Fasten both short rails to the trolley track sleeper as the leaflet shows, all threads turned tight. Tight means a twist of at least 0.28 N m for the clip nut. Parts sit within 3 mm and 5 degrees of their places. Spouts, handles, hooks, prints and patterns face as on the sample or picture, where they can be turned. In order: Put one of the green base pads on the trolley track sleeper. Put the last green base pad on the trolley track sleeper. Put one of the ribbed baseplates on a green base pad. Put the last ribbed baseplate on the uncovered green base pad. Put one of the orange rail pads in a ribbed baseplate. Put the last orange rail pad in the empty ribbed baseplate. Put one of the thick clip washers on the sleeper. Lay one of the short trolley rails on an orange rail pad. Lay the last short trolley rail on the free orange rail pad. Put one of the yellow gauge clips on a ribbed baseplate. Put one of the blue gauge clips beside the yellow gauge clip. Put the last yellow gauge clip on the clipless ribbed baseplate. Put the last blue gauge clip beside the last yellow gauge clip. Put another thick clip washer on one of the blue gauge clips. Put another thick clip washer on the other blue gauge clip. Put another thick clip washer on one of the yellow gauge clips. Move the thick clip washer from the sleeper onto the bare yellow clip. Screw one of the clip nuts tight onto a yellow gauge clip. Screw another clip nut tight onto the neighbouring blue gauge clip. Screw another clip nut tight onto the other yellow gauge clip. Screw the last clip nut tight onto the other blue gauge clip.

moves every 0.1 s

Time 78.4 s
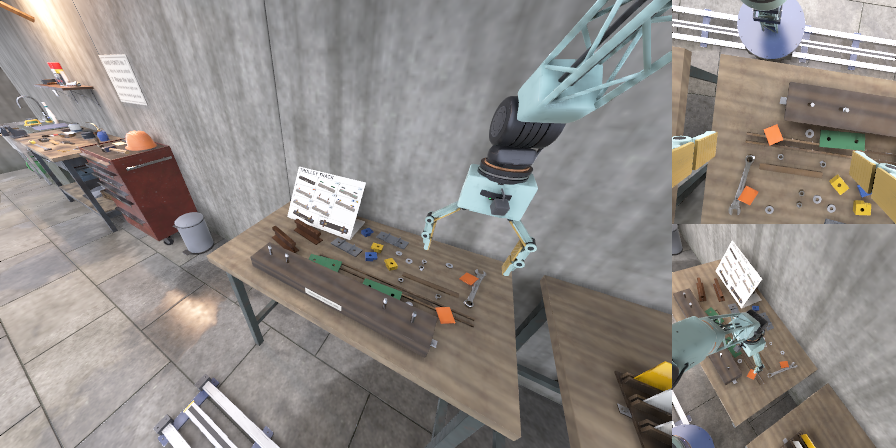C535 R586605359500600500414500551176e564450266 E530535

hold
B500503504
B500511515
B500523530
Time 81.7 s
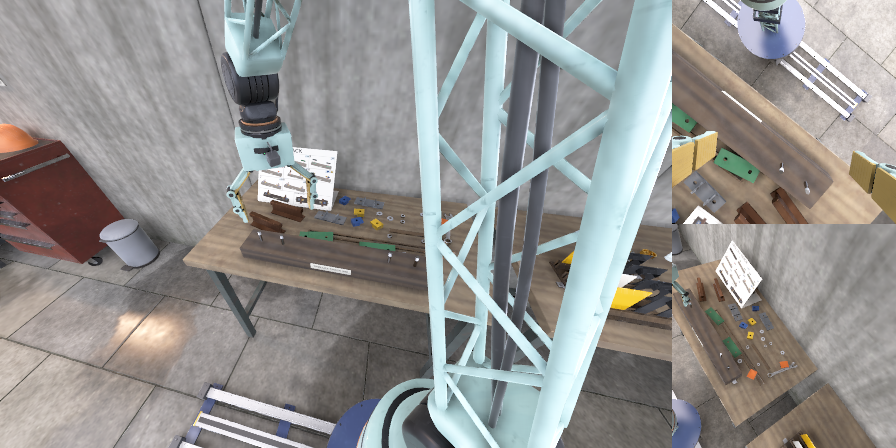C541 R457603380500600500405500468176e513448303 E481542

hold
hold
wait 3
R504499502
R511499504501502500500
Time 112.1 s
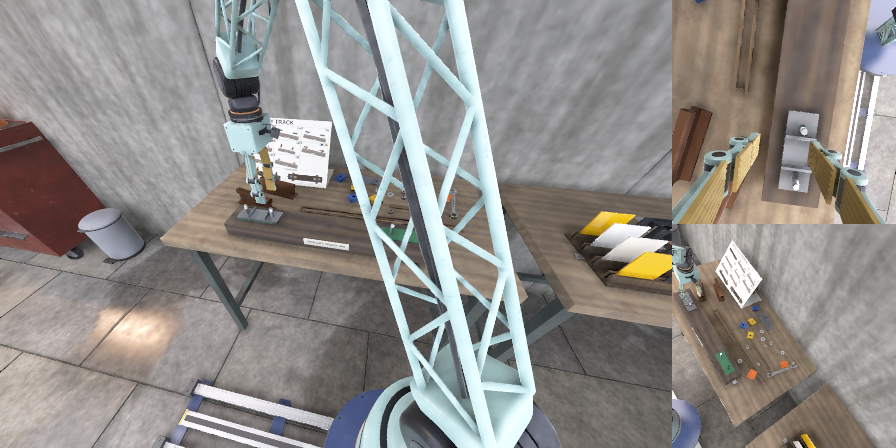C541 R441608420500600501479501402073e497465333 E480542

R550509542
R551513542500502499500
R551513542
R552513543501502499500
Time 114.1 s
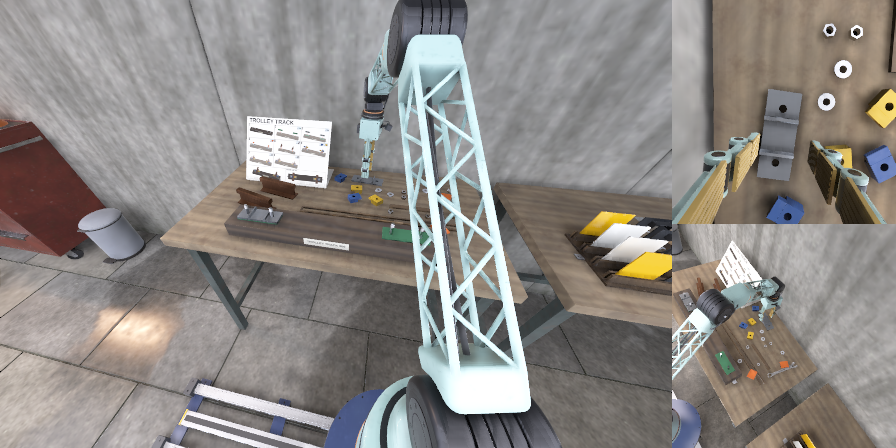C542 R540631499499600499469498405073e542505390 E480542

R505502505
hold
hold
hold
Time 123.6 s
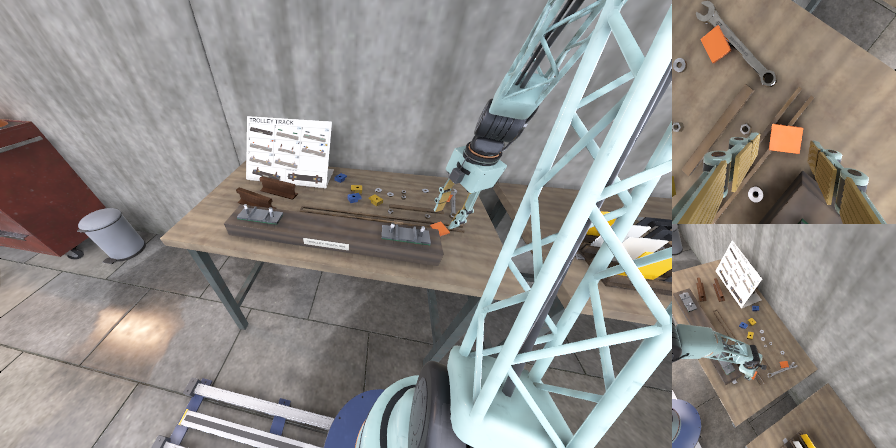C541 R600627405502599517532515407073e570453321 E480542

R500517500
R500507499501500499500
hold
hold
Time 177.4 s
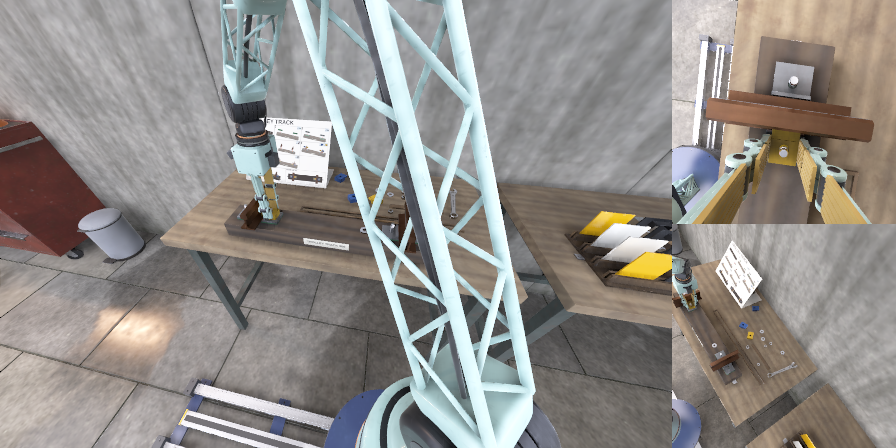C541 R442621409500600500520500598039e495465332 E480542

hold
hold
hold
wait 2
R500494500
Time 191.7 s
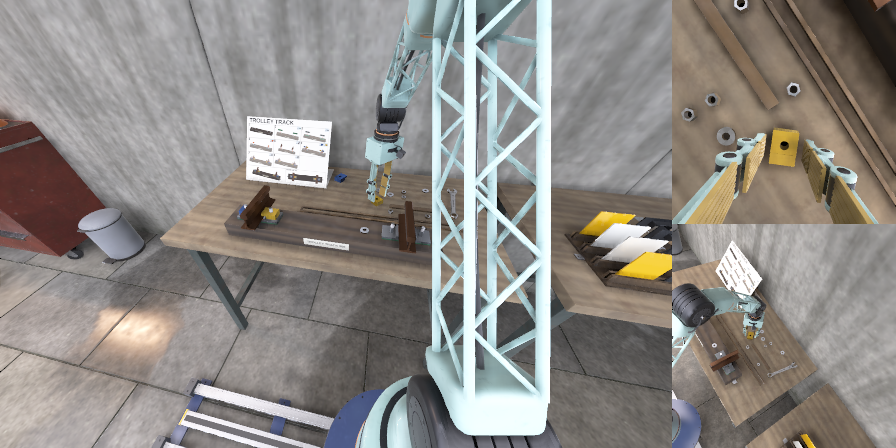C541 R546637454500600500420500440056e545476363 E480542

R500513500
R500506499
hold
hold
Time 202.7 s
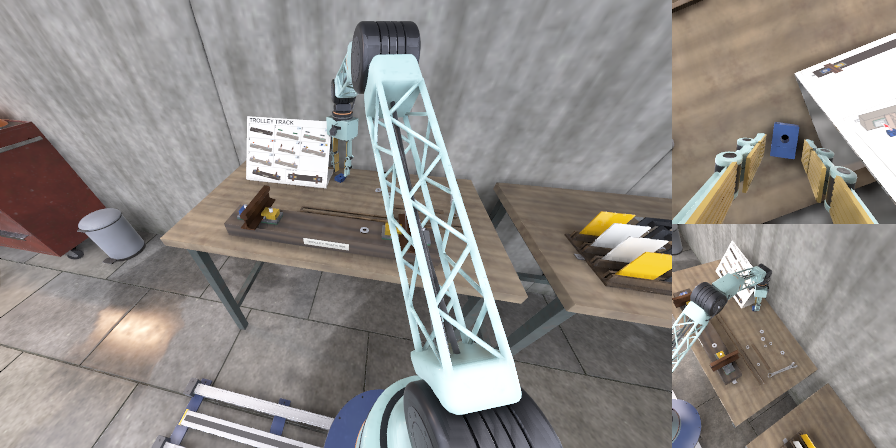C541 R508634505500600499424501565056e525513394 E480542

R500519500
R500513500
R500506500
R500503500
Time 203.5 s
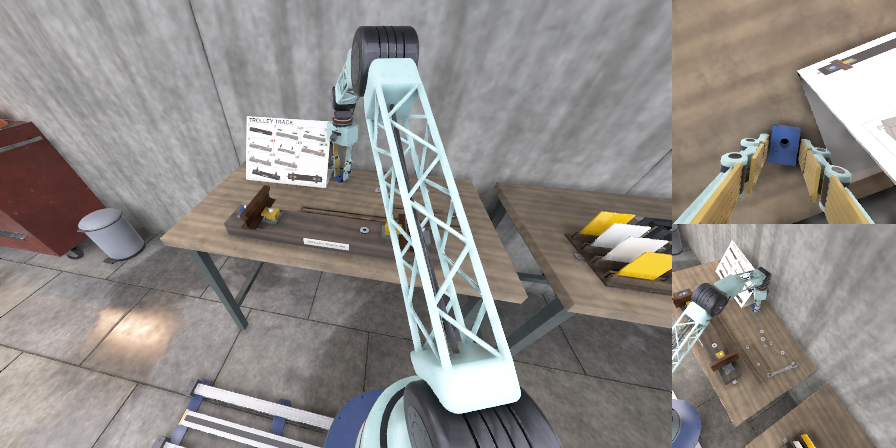C541 R508639505500600500424500565040e525514395 E480542

R500500500500500500460
R500500500500500500490
R500500500500500500490
R500500500500500500490
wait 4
R500494500
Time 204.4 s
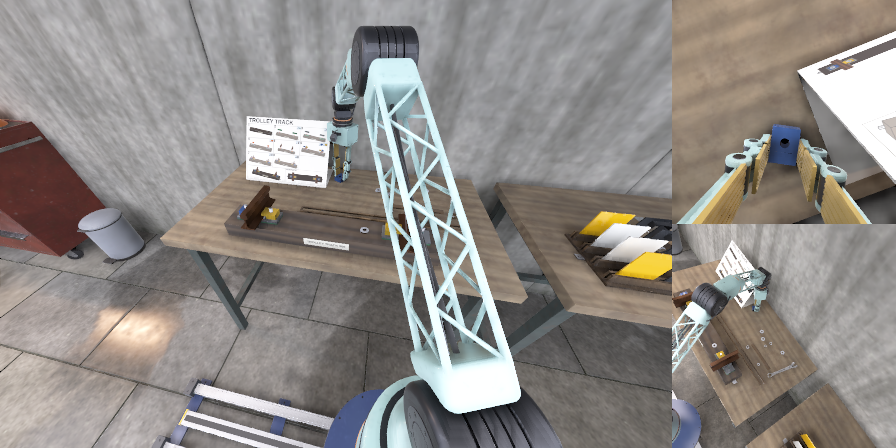C541 R508639505500600500424500565039e525514395 E480542

R500486500
R500470500
R500459500
R501453498
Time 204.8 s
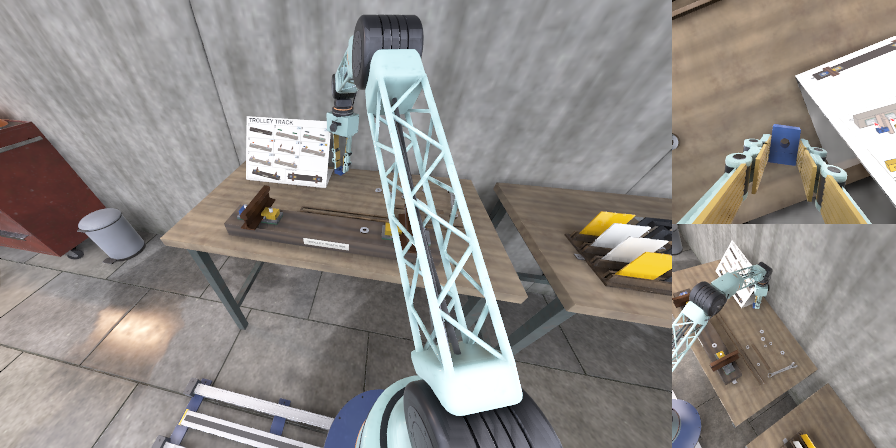C541 R508626504500600501424499565039e525510392 E480542

R503454494500497500500
R508460483499492500500
R515467471499486500500
R522477458500479500500
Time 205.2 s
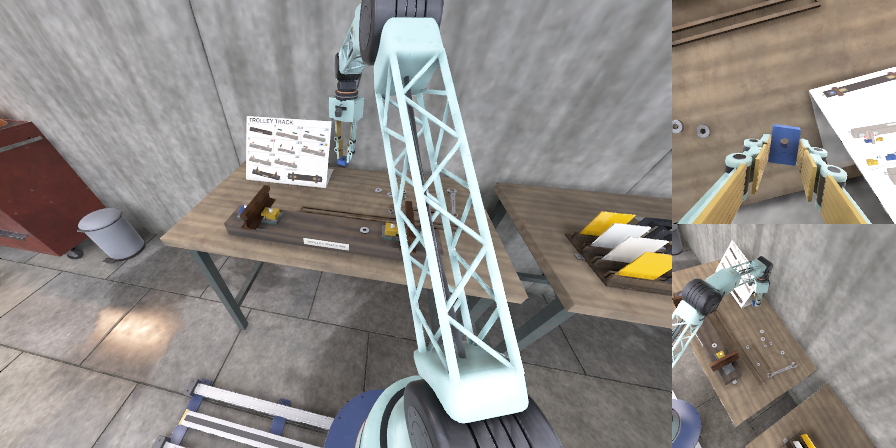C542 R511612498500600501417500556039e527499384 E480542

R527484448499475500500
R529488443499473499500
R529490442498472499500
R529490442497472499500
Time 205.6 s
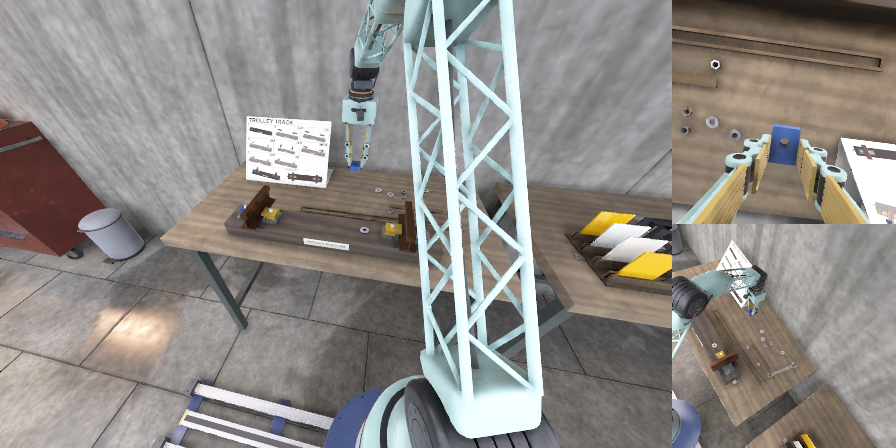C541 R524607472499600503401499515039e534478364 E480542

R530491443497472499500
R530491443497472499500
R529491442497472499500
R529491443497472499500
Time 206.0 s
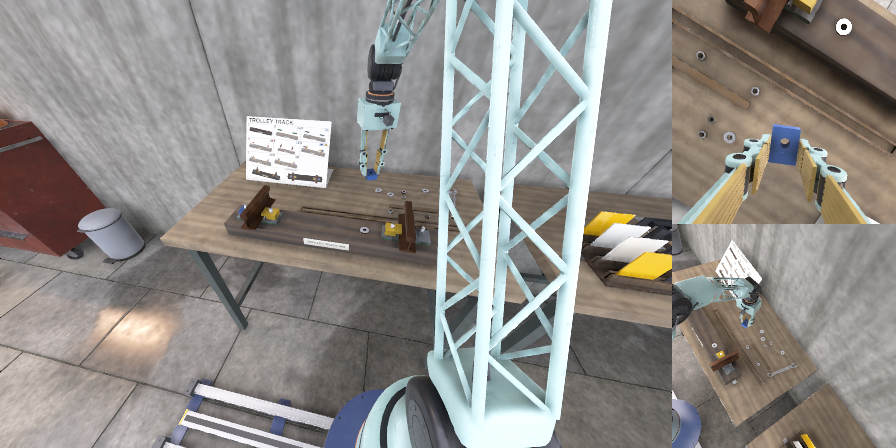C541 R536604448499600503403500474039e541463345 E480542

R529491443497472499500
R530491443497472498500
R530491443497472498500
R530491443497472499500
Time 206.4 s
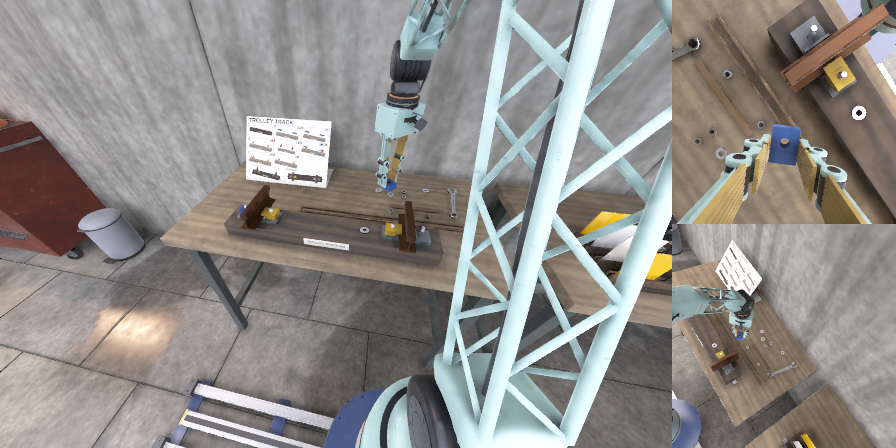C541 R548600424499600502422501438039e546453325 E480542

R529491443497472499500
R530491443498472499500
R529491444498472498500
R528494446498473498500
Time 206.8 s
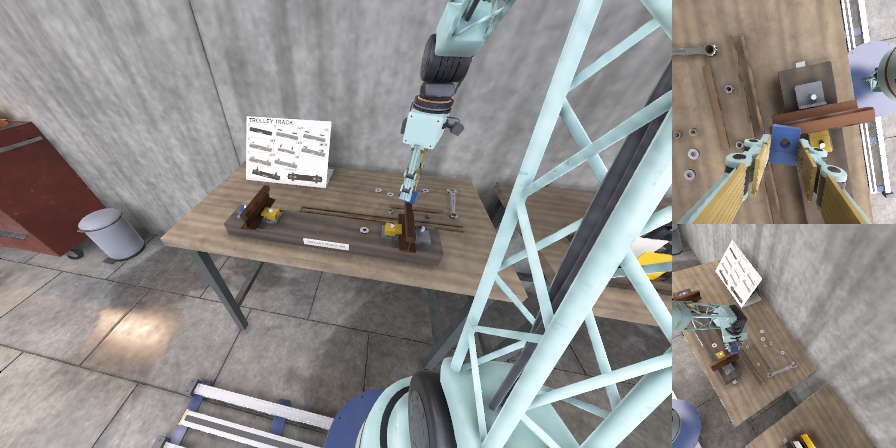C541 R560597400499600503453502411039e550445304 E480542

R526498451497475498500
R522506460497480498500
R516514471497486499500
R509523484497492499500
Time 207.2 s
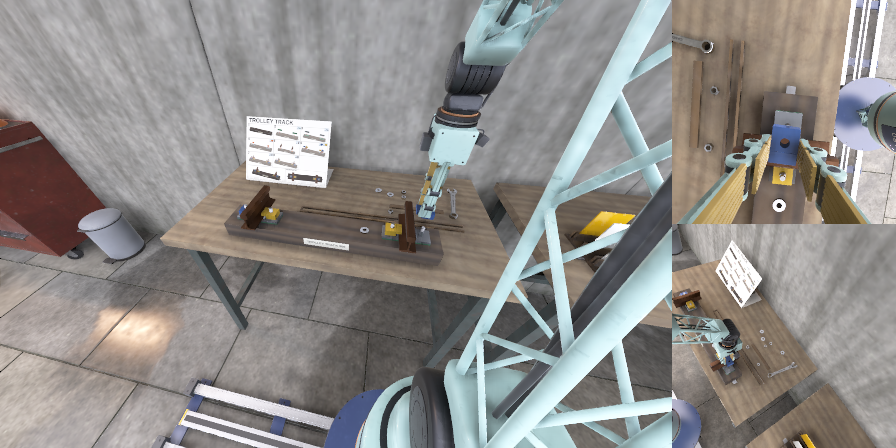C541 R568601384499600501478501402039e551442292 E480542

R504527495498496499500
R501523500
R500513500
R500505500
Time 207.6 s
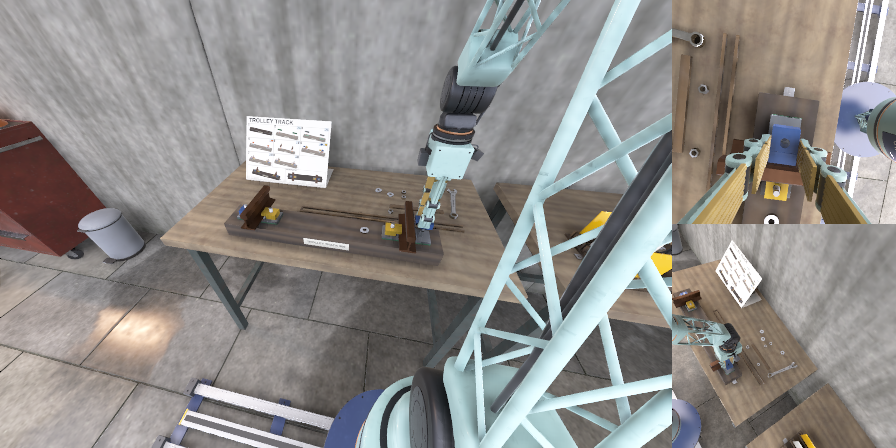C541 R569610383500600500480500402039e553444299 E480542

hold
hold
R500502500
R500505500500500499500
R500507500
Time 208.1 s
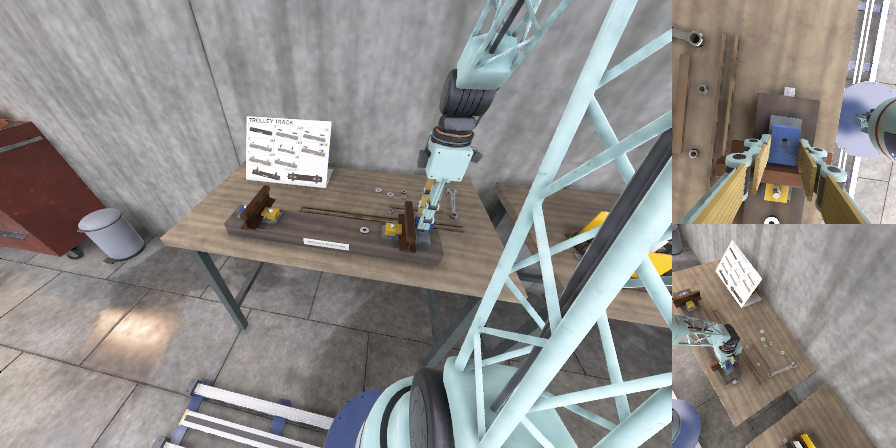C542 R569611383500600500480500402039e553444300 E480542

R500507500
R500511500
R500515500
R500516500
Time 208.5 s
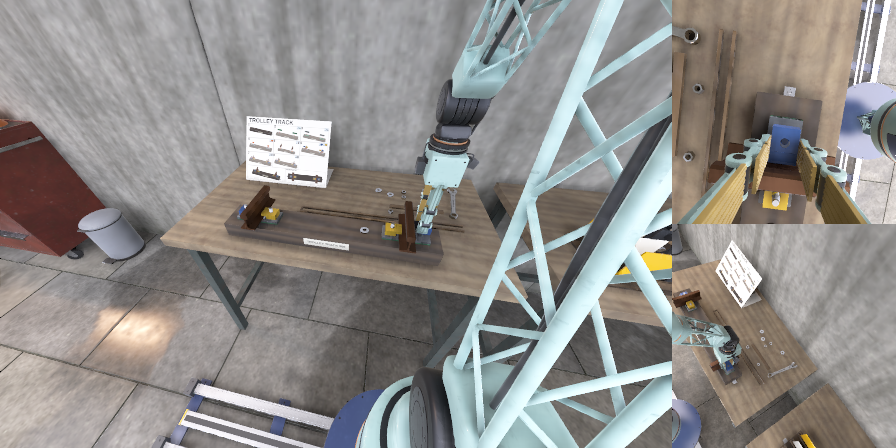C541 R569616383501600500480500402039e553445304 E480542

R500514500
R500510500
R500507500
hold
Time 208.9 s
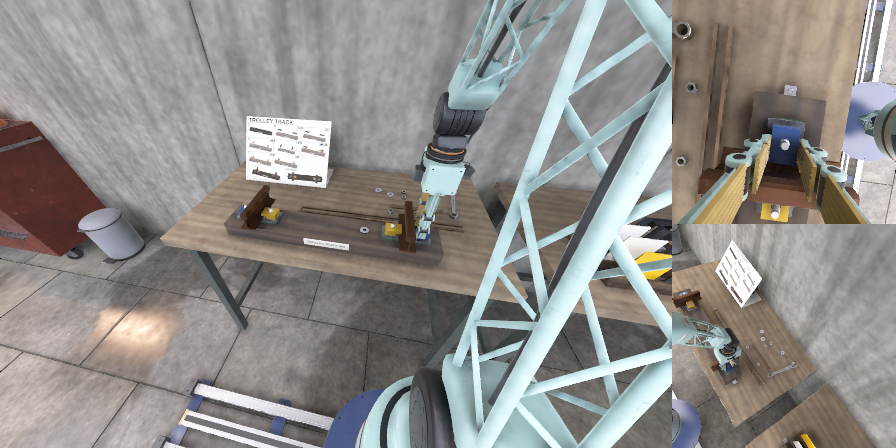C542 R569621383501600500480500402039e554446308 E480542

hold
R500501500500500500511
hold
hold
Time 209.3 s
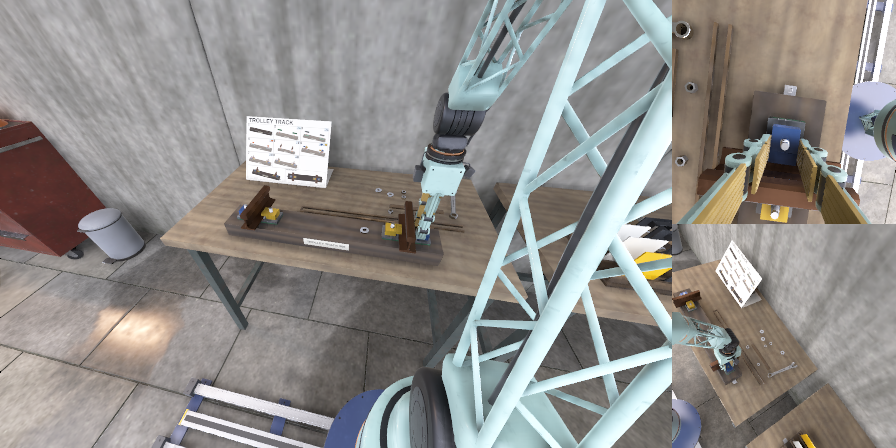C541 R569621383500600500480500402045e554446308 E480542

hold
hold
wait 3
R500494500
R500487500
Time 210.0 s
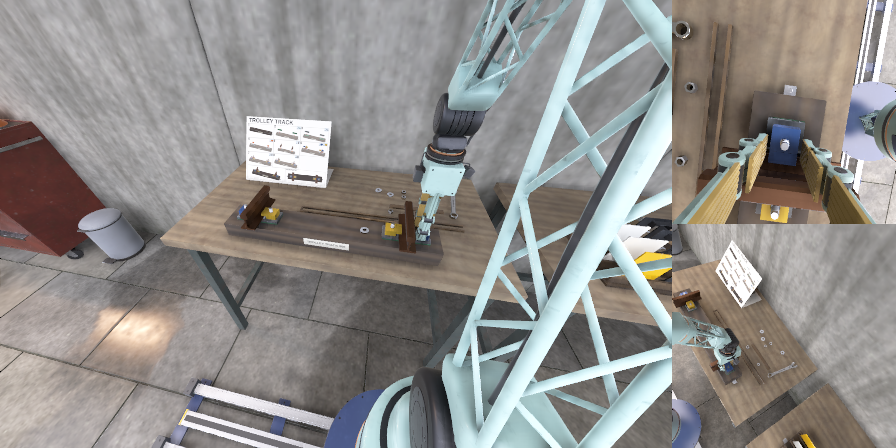C542 R569621383500600500480500402051e554446307 E480542

R501479501
R502477503
R505480512
R510488524500500500495
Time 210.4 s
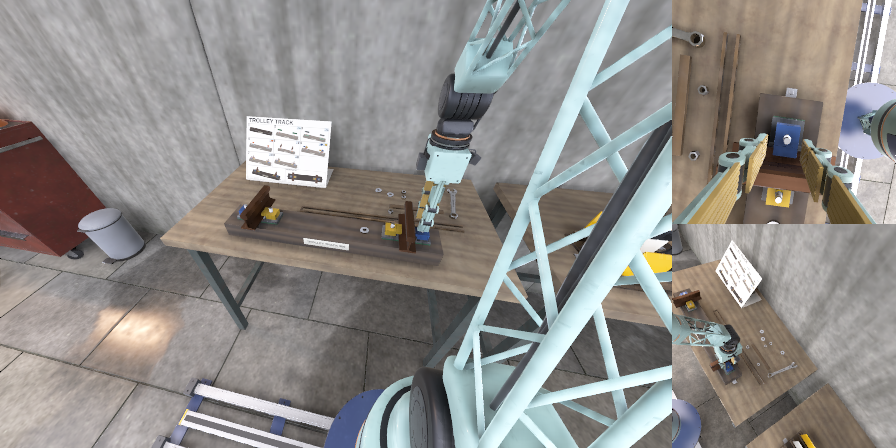C541 R570611385501600501480501402051e553445302 E480542

R516499539
R520505548
R522510555
R523512557
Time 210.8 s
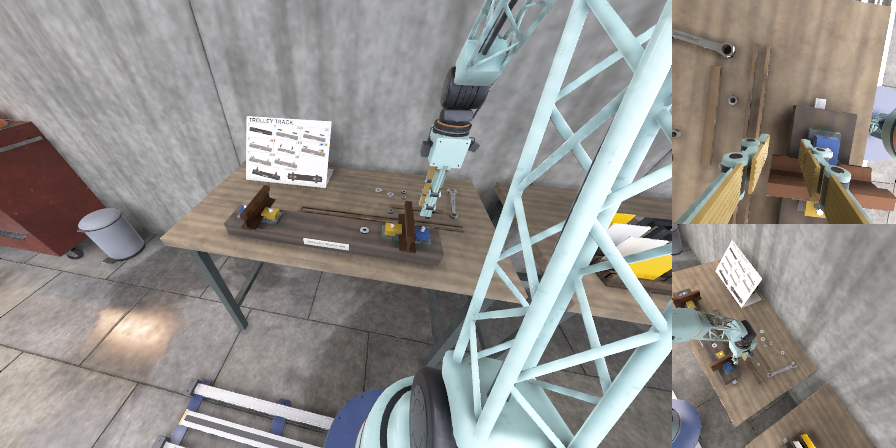C541 R577612404500600498480498402046e558450318 E480542

R524513558
R524514558
R524514557
R524514558
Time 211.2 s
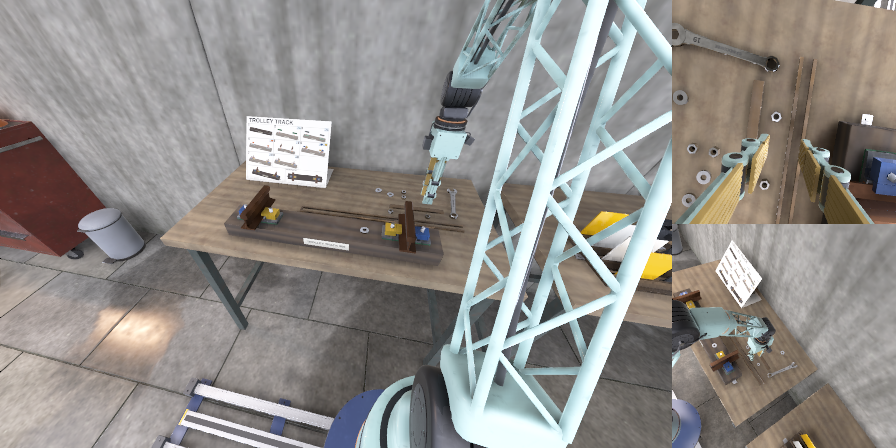C541 R587617428499600498480498402046e565461339 E480542

R524513558
R524514558
R524514558
R523514557
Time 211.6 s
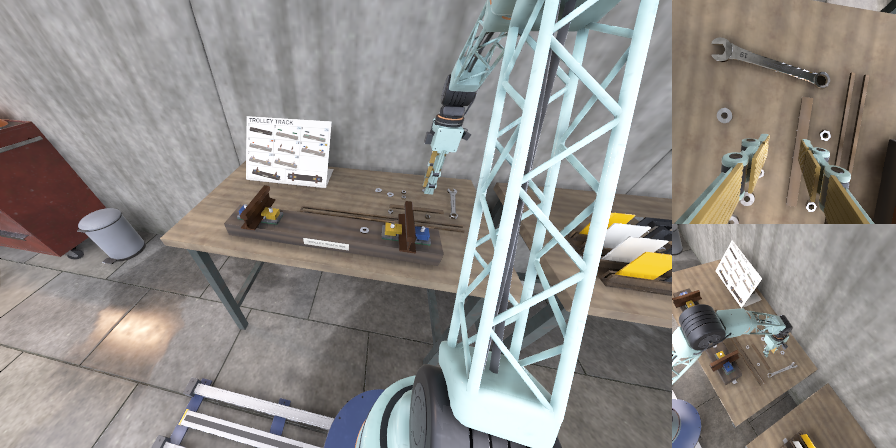C541 R598623451500600498480498402046e572475357 E480542

R522514554
R520515549
R516516540
R512517530
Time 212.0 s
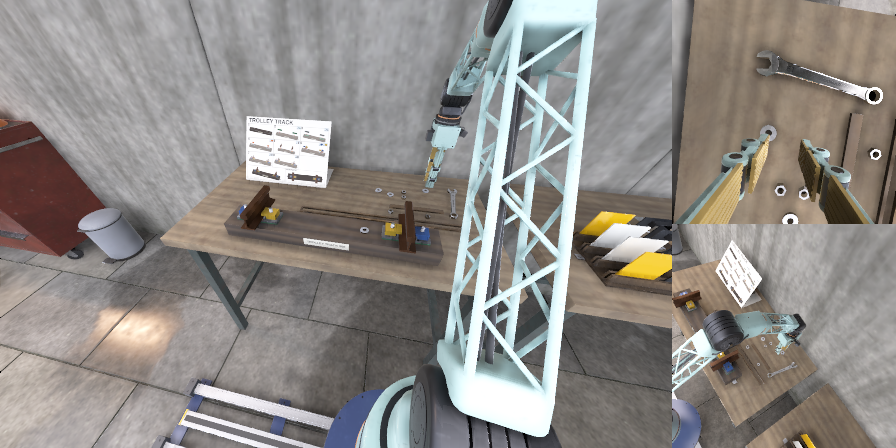C542 R606629471500600498480497402046e577490372 E480542

R507514517
R503511508
R501506502
R500502501502500500500
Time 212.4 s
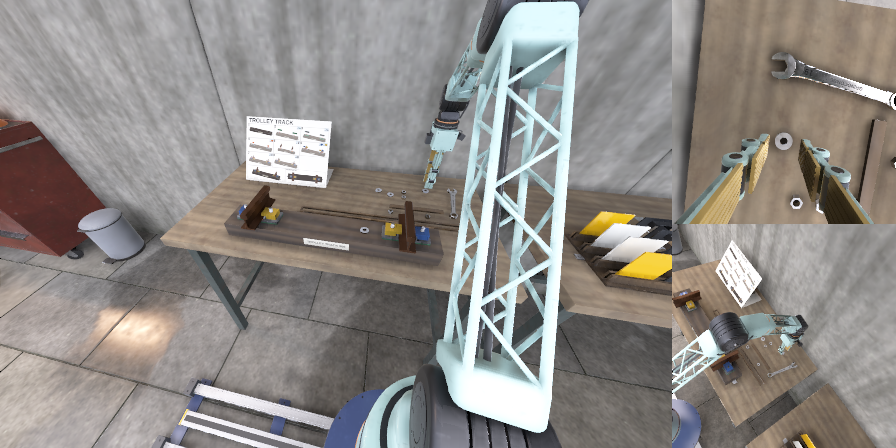C541 R608633476500600499480499402046e579494376 E480542

hold
R500499499
R500501500
R500505500
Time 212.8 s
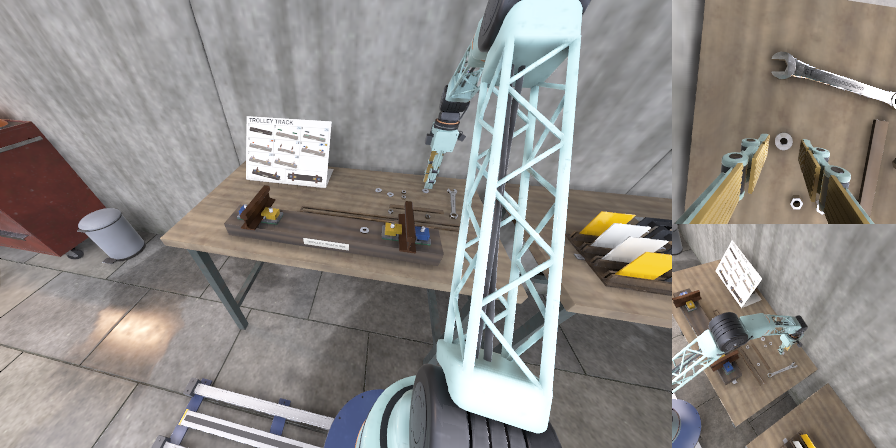C541 R608633476500600500480500402046e579494376 E480542

R500509500
R500515500
R500518500
R500517500
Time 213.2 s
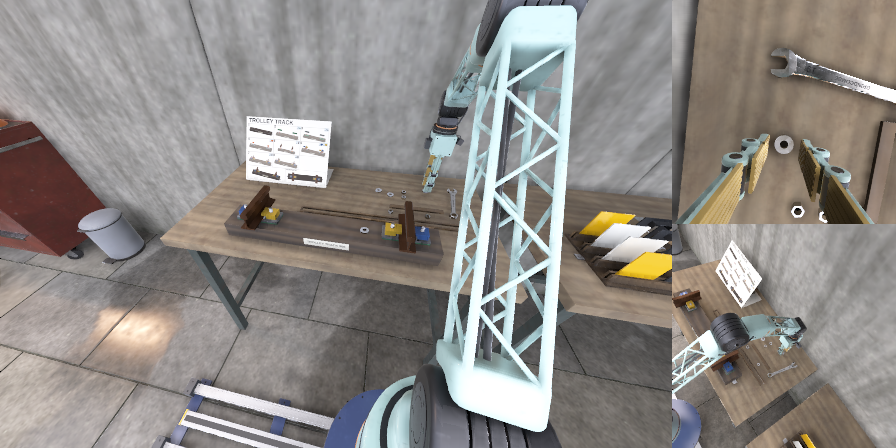C541 R608639476500600500480500402046e579496378 E480542

R500511500
R500505500
hold
hold
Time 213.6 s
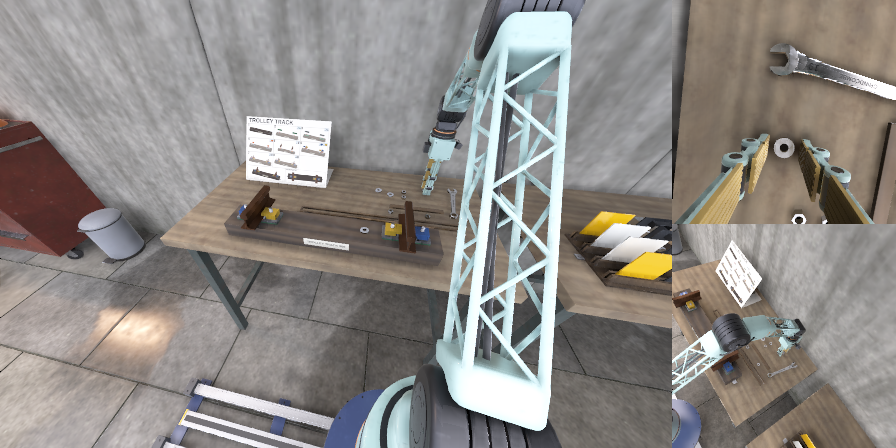C541 R608642476500600500480500402046e580497379 E480542

R500500500500500500460
R500500500500500500460
R500500500500500500460
R500500500500500500463
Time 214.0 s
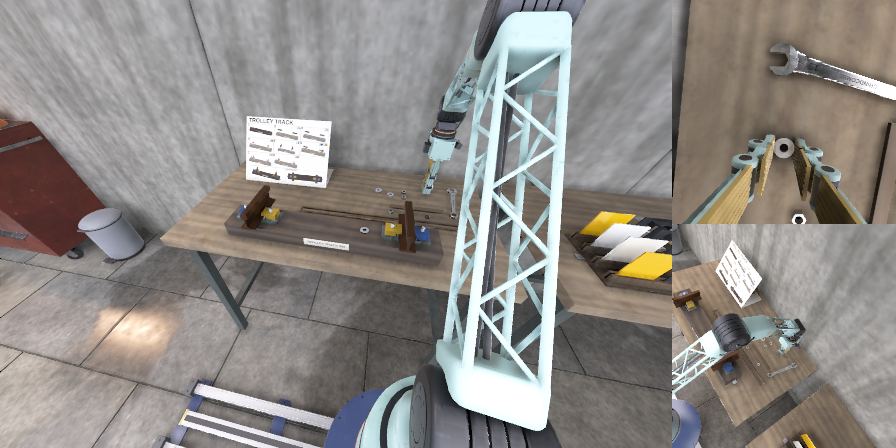C541 R608642476500600500480500402029e580497379 E480542

hold
hold
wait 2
R500495499
R499490497
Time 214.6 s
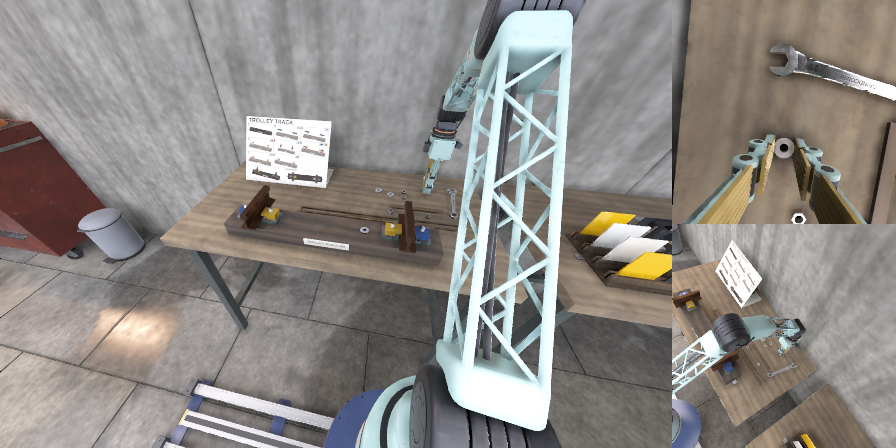C542 R608641476500600500480500402028e580497378 E480542

R495484487
R491483476
R486480466
R484481459
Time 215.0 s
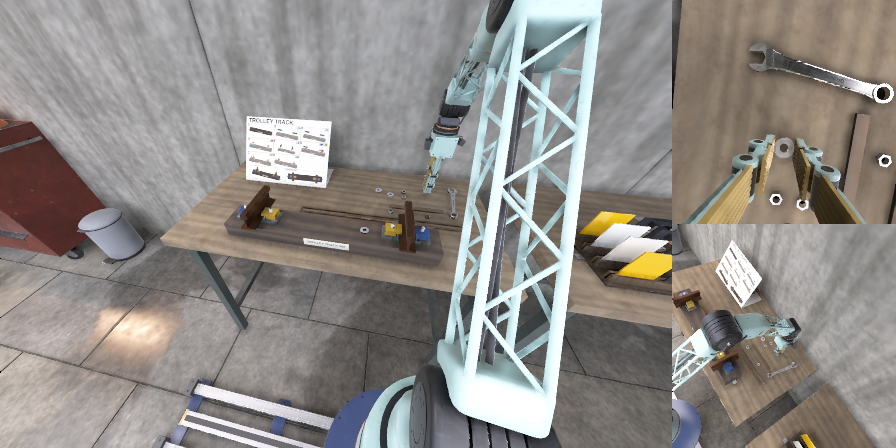C541 R604634465500600502480502402028e577487370 E480542

R482482453
R480482449
R478482446
R478481443
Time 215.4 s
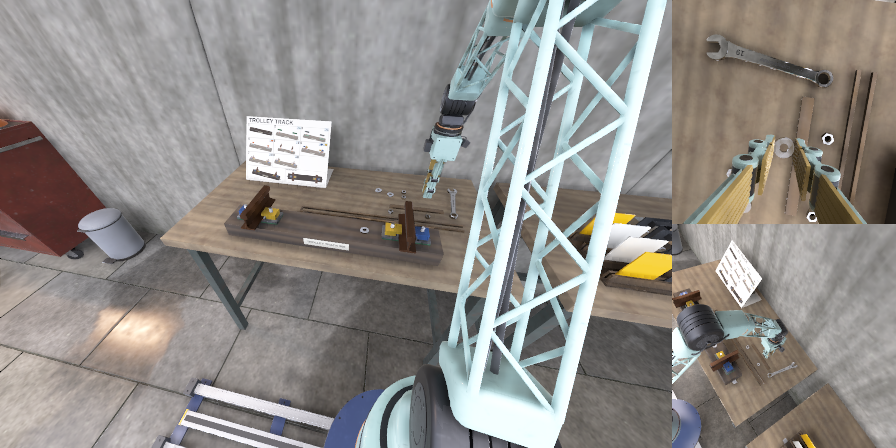C541 R595626444501600503480503402028e571472354 E480542

R477481441
R476481440
R476482440
R476482440
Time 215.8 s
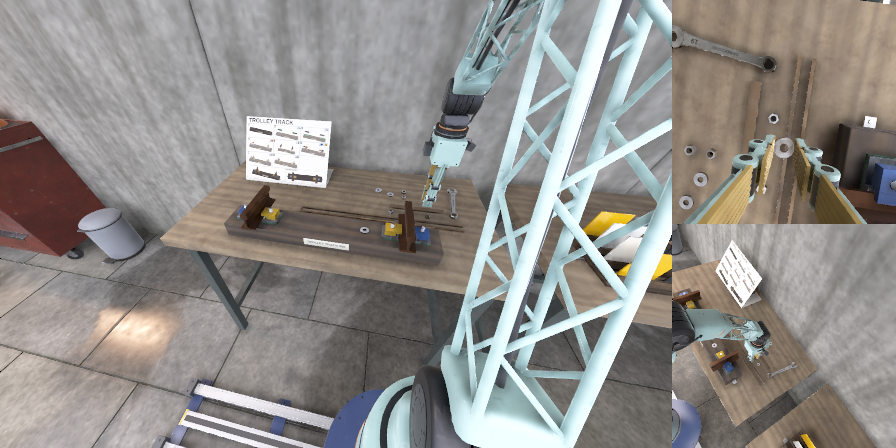C541 R585619419501600503480503402028e564458333 E480542

R477482442
R478484444
R479486446
R480489451
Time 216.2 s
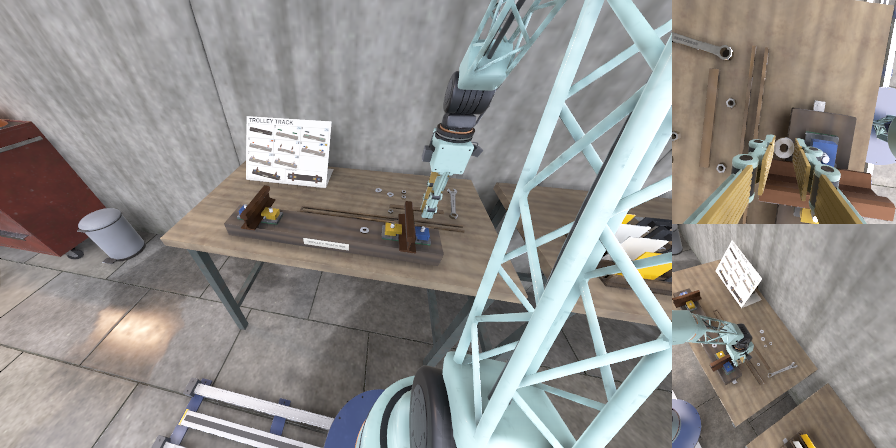C541 R576612395501600503480503402028e557448312 E480542

R483493458
R487497466
R492502478
R495505489
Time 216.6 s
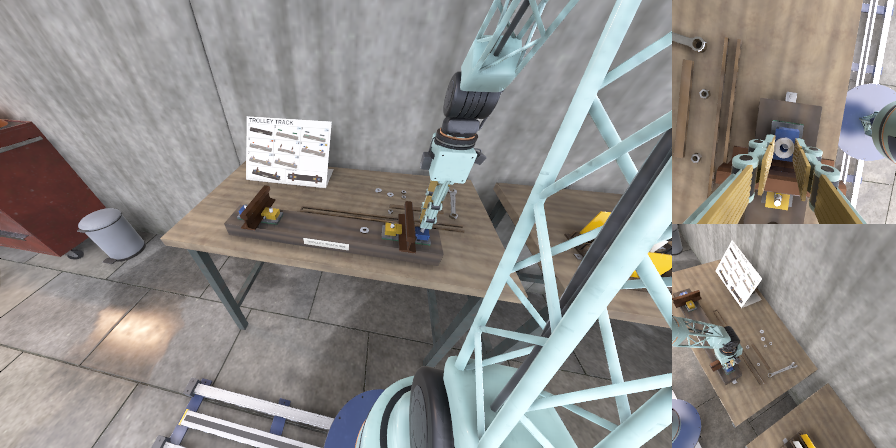C541 R571612383500600502480502402028e554444300 E480542

R498505498
hold
hold
R500503500
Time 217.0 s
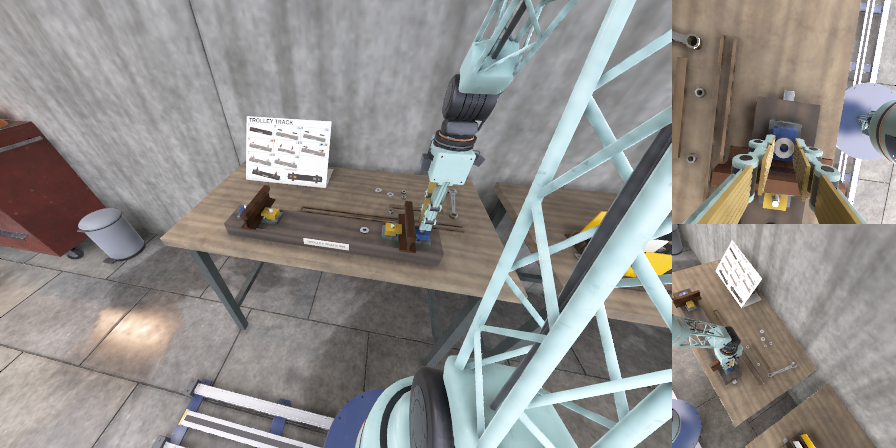C541 R571613383500600500480500402028e554444301 E480542

R500505500
R500507500
R500506500
R500508500
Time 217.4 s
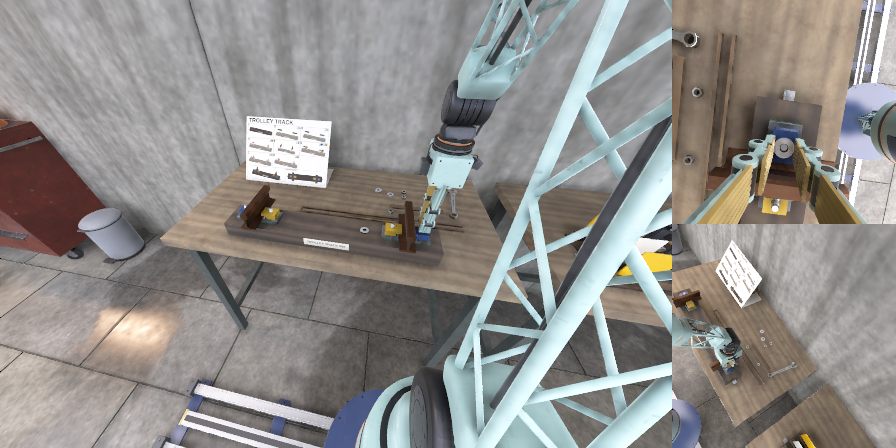C541 R571615383500600500480500402028e554445303 E480542

R500509500
R500509500
R500506500
R500503500
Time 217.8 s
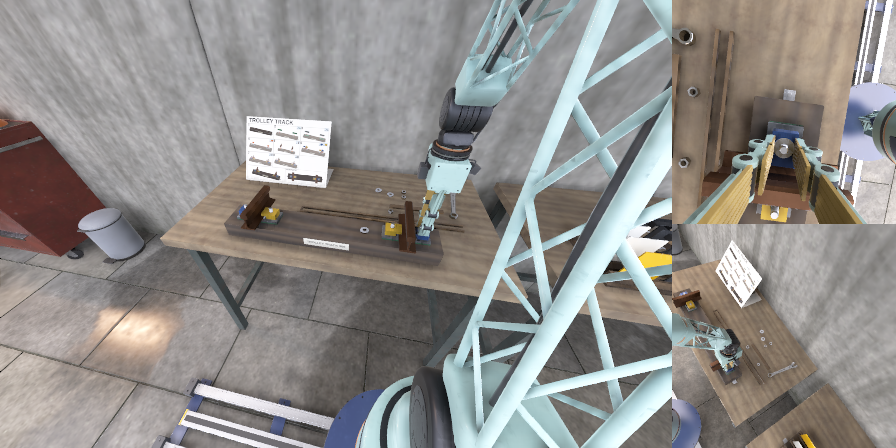C541 R571619383500600500480500402028e555446306 E480542

hold
hold
R500501500500500500512
hold
hold
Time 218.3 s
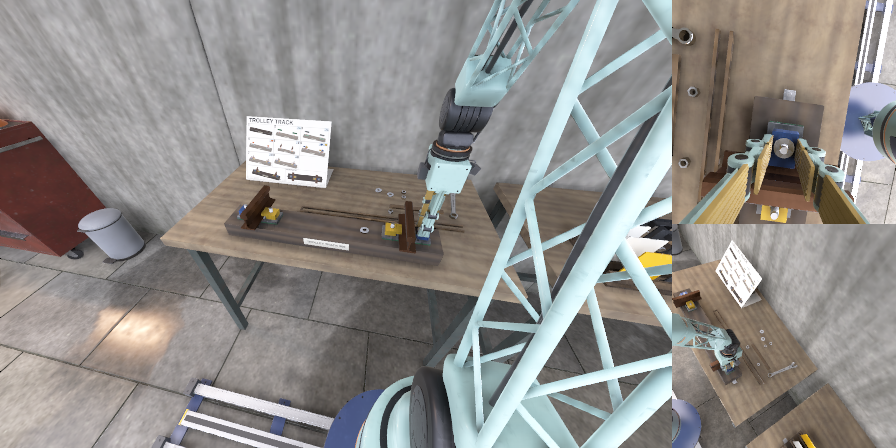C541 R571619383500600500480500402041e555446306 E480542

R500500500
hold
hold
R500494500
R500486500
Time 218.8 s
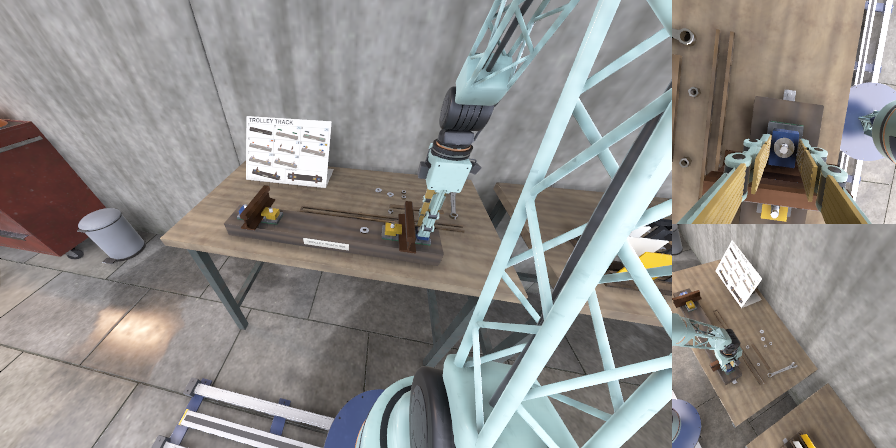C542 R571617383500600500480500402041e555446305 E480542

R500474502
R500466506
R499464515
R498469526499500500505
